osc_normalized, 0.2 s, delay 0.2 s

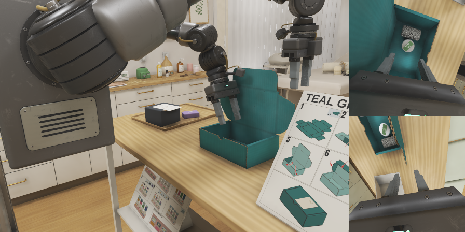R 665 -201 1130, 0 0 -100, 100 0 0, 39. L 593 -5 999, 2 -37 -93, -100 -5 0, 63. Base. Camera -37 -651 1271, 52 81 -28, 83 -55 -5

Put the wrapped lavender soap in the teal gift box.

[0.000, 0.000, 0.000, 0.000, 0.000, 0.000, 0.29, 0.021, 0.336, 0.072, 0.034, 0.029, 0.246, -0.24, 0.000, 0.000, 0.000]
